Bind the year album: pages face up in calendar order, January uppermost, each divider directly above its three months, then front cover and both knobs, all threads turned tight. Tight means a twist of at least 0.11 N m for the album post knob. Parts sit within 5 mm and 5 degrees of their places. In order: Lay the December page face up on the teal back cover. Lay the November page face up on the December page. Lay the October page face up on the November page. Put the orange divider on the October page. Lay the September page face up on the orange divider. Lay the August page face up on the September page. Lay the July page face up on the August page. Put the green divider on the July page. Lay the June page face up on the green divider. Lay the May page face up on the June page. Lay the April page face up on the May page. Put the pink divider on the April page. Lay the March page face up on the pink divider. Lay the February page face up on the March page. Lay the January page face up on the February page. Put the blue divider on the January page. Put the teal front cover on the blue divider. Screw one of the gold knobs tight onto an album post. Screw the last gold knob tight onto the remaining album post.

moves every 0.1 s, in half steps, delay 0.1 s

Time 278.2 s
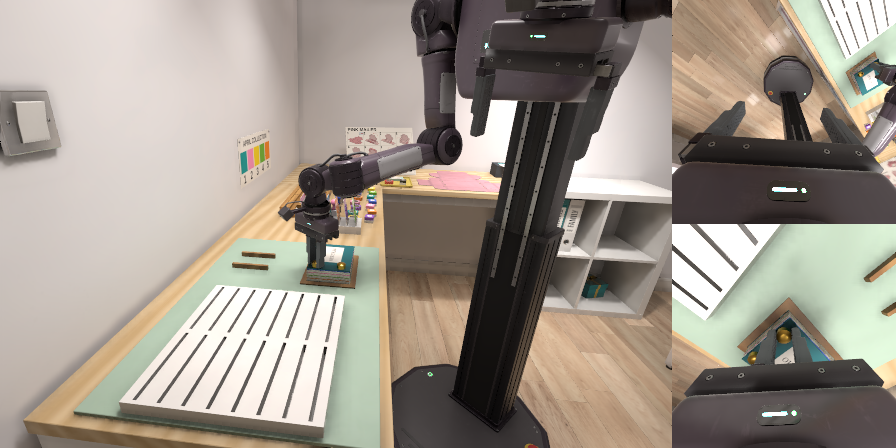C521 R493605443500600500447500585023e571533471 L559516355506598517440490579110e625431323

R502498500500588500500
R500498500500540500500
hold
hold
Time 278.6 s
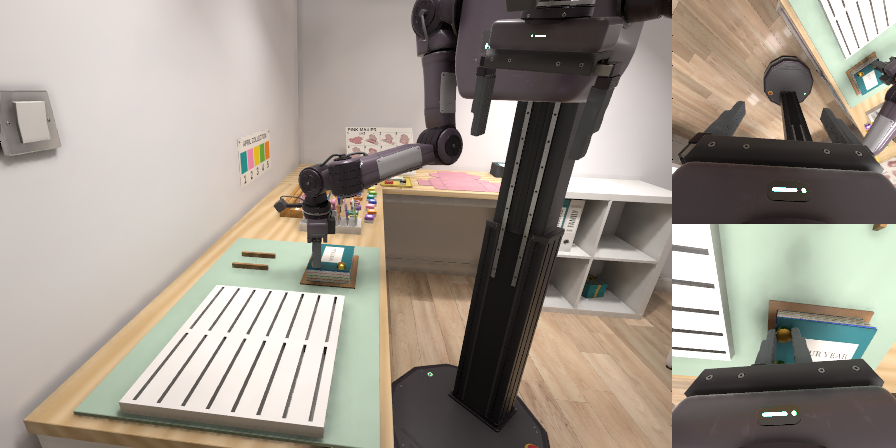C521 R493605443500600501495500600021e570533470 L559516355506598517440490579110e625431323

R500498502500504500500e497500507
R500498502500524500500e496500509
R502498501500544502500
R502498501500534502500e496500493
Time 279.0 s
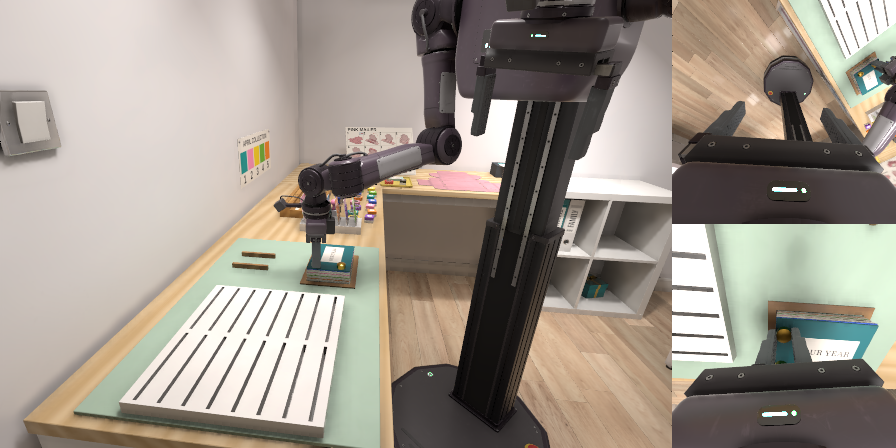C521 R493605443500600501506499600022e571533470 L559516355506598517440490579110e625431323

R502498500500514500500
hold
hold
R500498502500502500516
